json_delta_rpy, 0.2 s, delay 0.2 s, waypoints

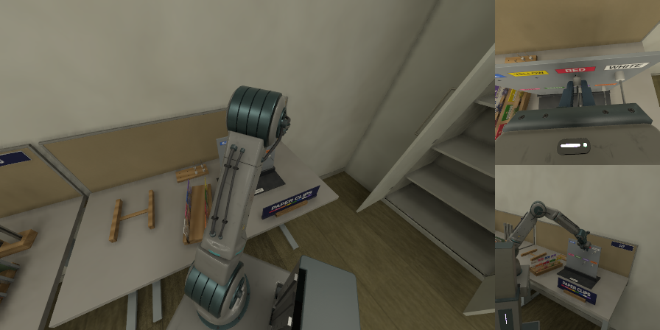R 148 -611 301, 47 -44 -77, -70 -72 -2, 14. Base. Head -69 43. Camera -47 72 788, 26 -69 -68, -94 -35 0

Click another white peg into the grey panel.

{"arm": {"position": {"x": 8.7, "y": -7.0, "z": -0.9}, "rotation": {"roll": -0.1, "pitch": -0.1, "yaw": 0.0}, "grip": 0.07}, "base": {"forward": -0.1, "left": 0.0, "turn_left": 0.0}, "head": {"pan": 0.2, "tilt": 0.0}}
